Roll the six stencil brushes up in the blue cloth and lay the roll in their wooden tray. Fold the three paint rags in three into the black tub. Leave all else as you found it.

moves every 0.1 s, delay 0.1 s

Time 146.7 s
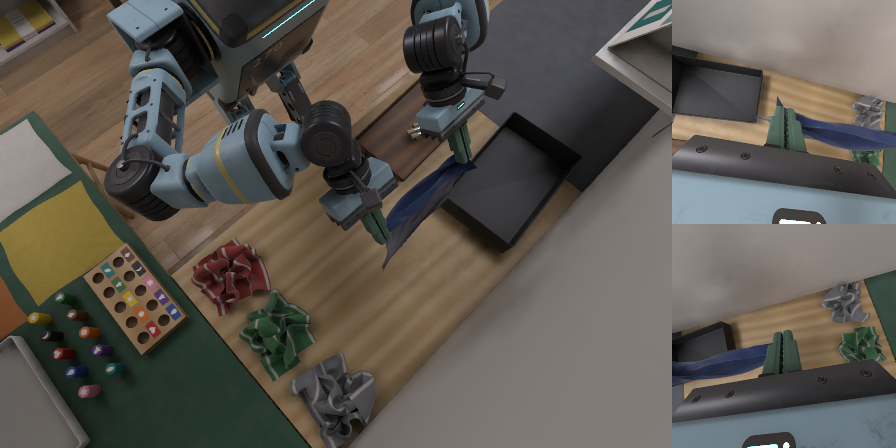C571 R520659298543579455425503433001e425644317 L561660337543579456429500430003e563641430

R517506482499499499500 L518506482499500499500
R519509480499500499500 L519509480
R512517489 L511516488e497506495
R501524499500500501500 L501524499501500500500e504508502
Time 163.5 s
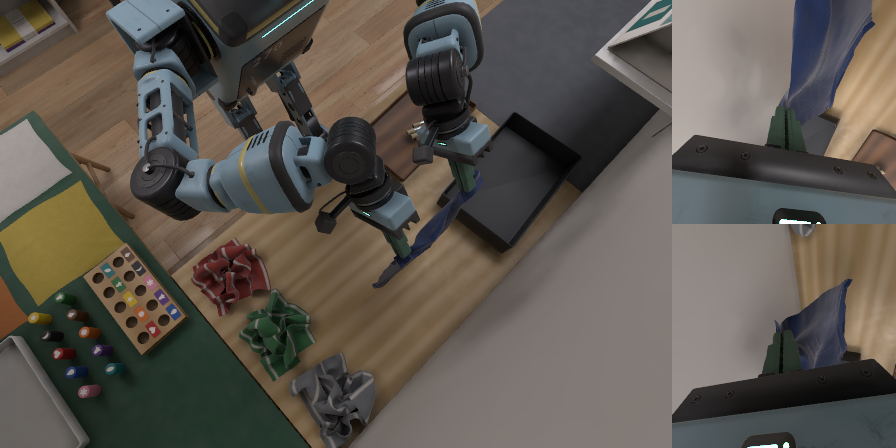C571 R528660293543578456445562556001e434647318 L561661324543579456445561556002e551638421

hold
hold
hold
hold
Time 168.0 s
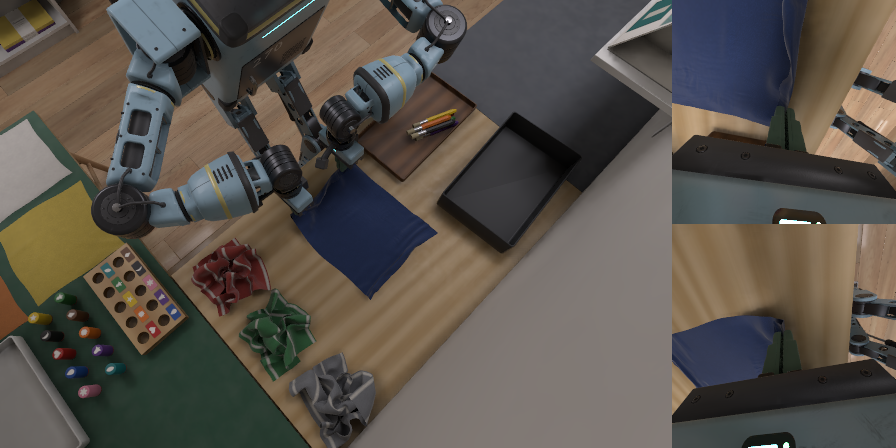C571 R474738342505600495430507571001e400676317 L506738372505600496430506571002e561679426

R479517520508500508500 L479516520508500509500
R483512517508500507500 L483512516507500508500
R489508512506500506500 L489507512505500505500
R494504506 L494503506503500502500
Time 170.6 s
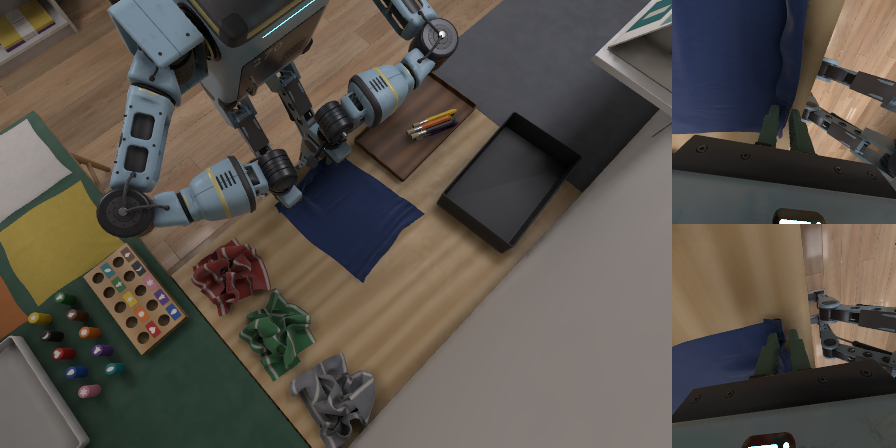C571 R463747353490599510431486571015e399680318 L495747384490599510430486570016e559688428

R499480501 L499481501e503487498
R500479499499500499500 L502479500499500500500
R500480496498500498500 L505480500498500499500
R500481493498500498500 L508481501498500498500
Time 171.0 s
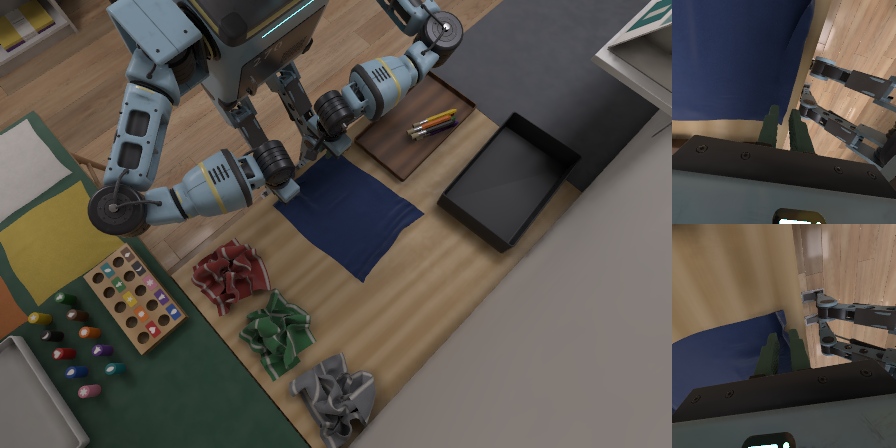C571 R463739353492599509431488571015e398677317 L495738384491599509430487571016e560683428

R500482491498500499500e494487498 L510482501499500498500
R501486491499500499500 L509487500499500498500
R501491493 L507492500
L504495500
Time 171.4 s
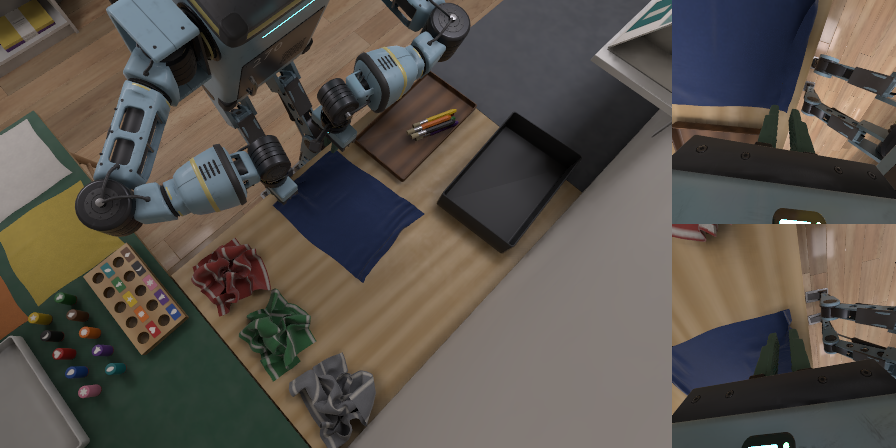C571 R463731350494600507430491571015e396672317 L499732385494600506430491571016e563679428

R500499500499500500500
R500500500
hold
hold
hold
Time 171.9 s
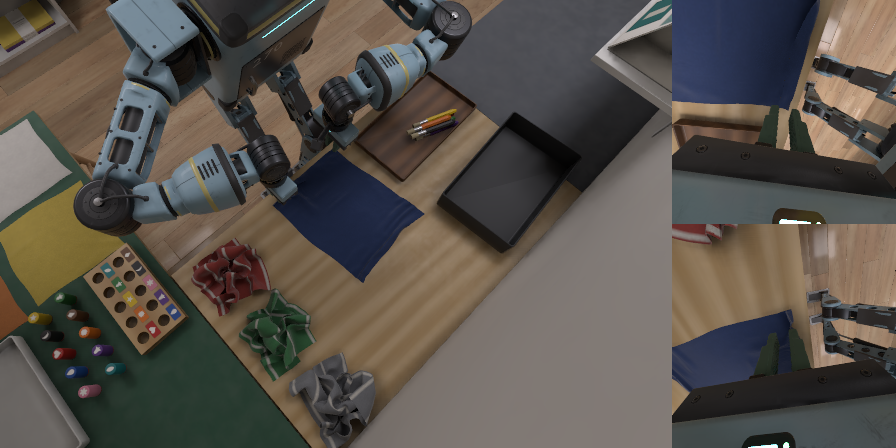C571 R463731349494600506430492571015e395672317 L500731385494600506430491571016e563678429

R499498498 L508498502499501500540
R498496496 L518496506499502499540
R497493494 L527494509499504499540
R496492492499500499500 L533493511498505499540
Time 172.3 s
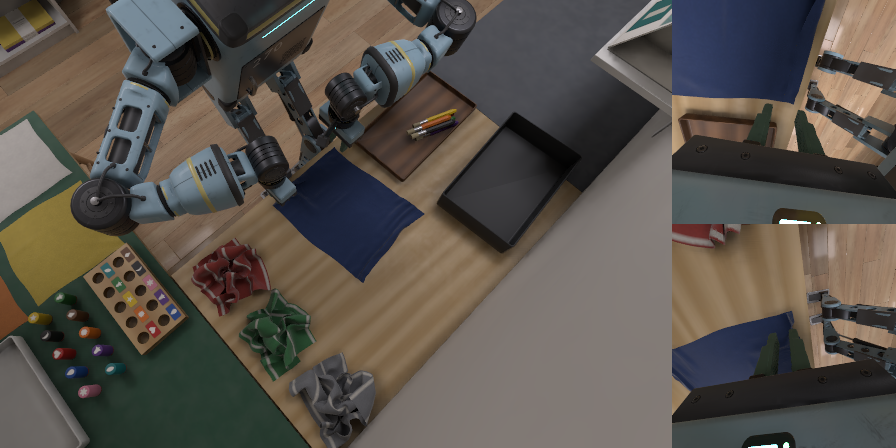C571 R462730348494600506431492571015e394671317 L505730386494600506432492572040e566677432

R496492491 L536493512498504498528
R496492491 L536495513498504498500e520490528
R496492490 L536496513498505498500
R496493490499500499500 L536497512498505498500
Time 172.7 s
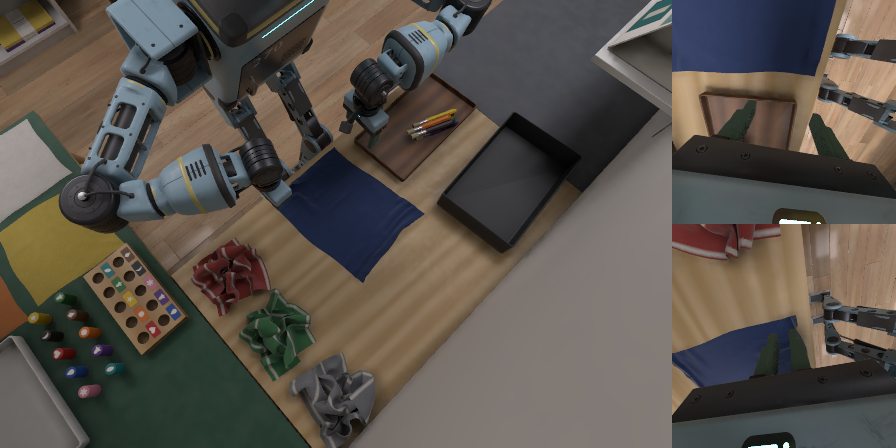C571 R460726344495600505430493572015e391669318 L520727392497600503437496577075e575674443

R496494490 L535498512498505498500
R496495490 L535499513499505498500
R496496490499500499500 L536501513499505499500
R496496489 L536502513499505499500
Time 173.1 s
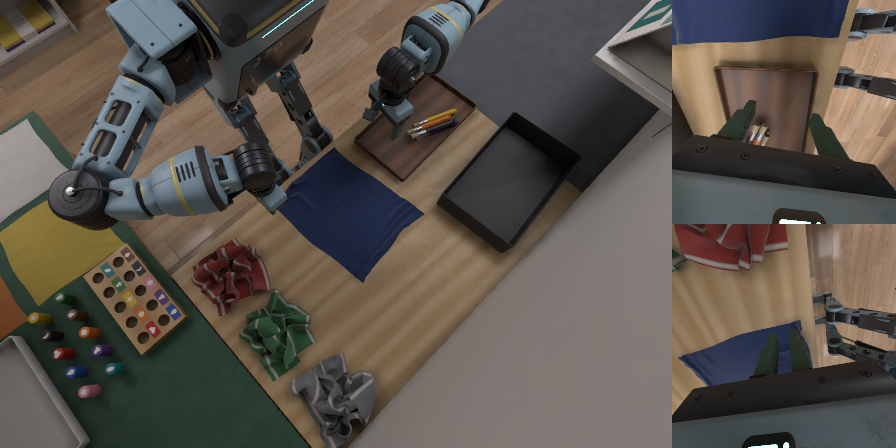C571 R459724340496600504430495571015e387667319 L536726398500600500443499582075e582672457

R496496489499500499500 L535504514500505500500
R496496489498500499500 L534505514500505500500e507496530
R496497488 L534507514500505500500
R496497488499500499500 L534509514500505499500
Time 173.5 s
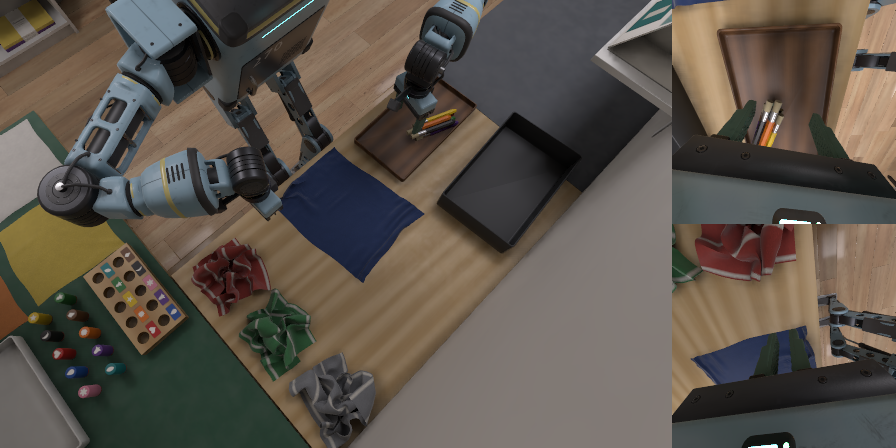C571 R457722335498600502430498572015e383666321 L552728404499600500450500586075e586671471

R496498488499500499500 L534512515500505499500
R497498488 L532511514500505500500
R498499491499500500500 L526509510500504500500
R498500494499500499500 L517507507
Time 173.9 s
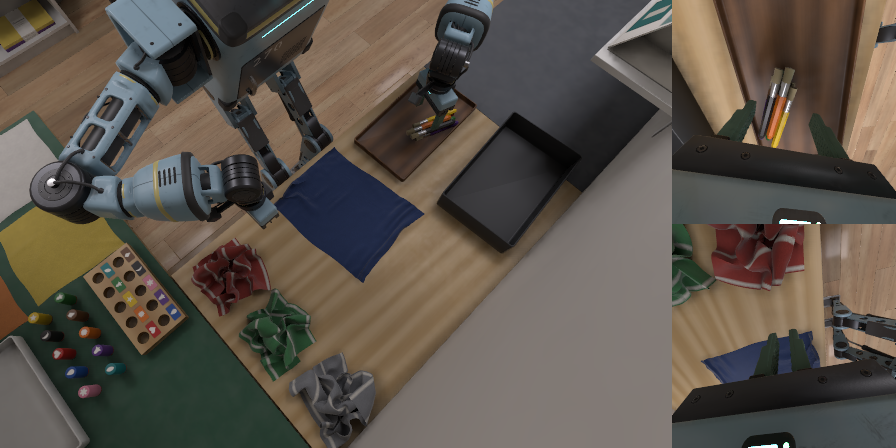C571 R455721330500600501430499572015e380666322 L566732410499600500456500590075e587672483

L508504503
R499500499 L502501501
L500499500500501500500
hold
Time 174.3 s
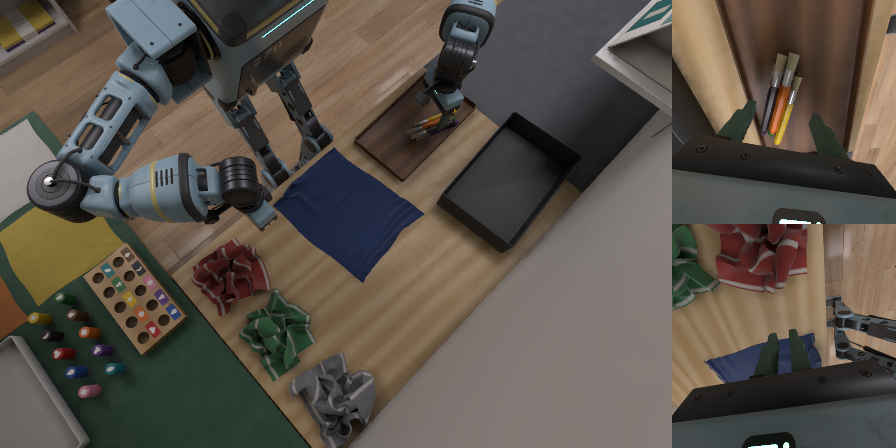C571 R455721329501600500430500572015e378665323 L569734411500600500457500590075e587672486

hold
L503506501500500500482
L507512502500501500500
L508515503500502500500
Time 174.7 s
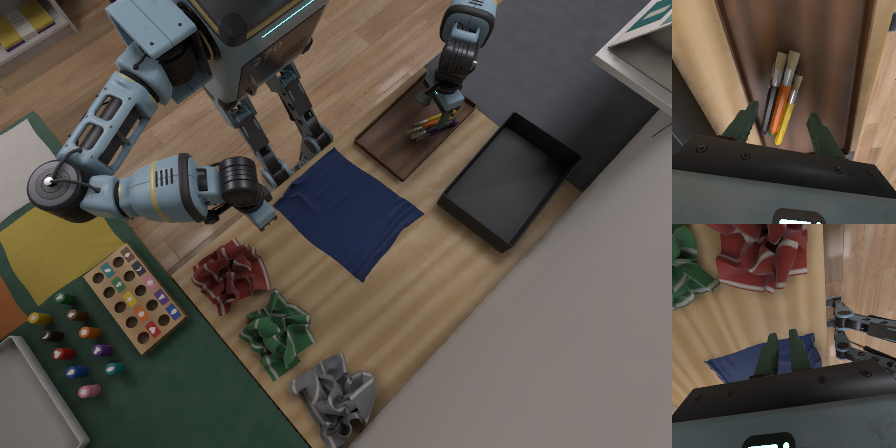C571 R455721329500600500430500572015e378665323 L570735412500600500458500591061e587672486

L508514502500502500500
L505508501500502500500
hold
L500500500
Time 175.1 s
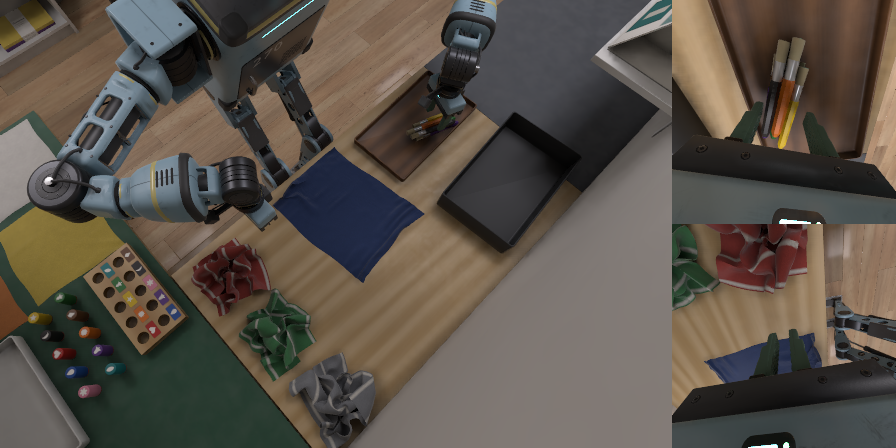C571 R455721329500600500430500572015e378665323 L573740412499600500461500592057e587674487

hold
L500501500
L500503500
L500506500
L499510500
L499513500e500502498
